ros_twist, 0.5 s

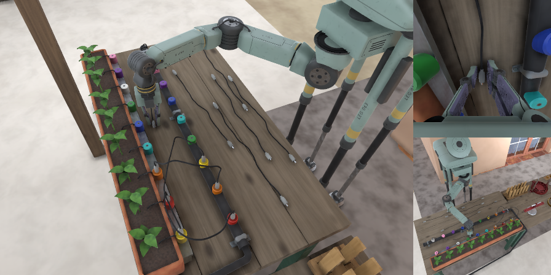R 805 -191 19, 1 4 -100, -98 18 0, 20. Base. Camera 932 579 841, -26 -57 -78, -91 41 0

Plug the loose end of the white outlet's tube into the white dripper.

twist: {linear: {x: 0.000, y: 0.000, z: 0.000}, angular: {x: 0.00, y: 0.01, z: 0.00}}
gripper: {position: 0.000}
cmd_vel: {linear: {x: 0.000, y: 0.000}, angular: {z: 0.000}}
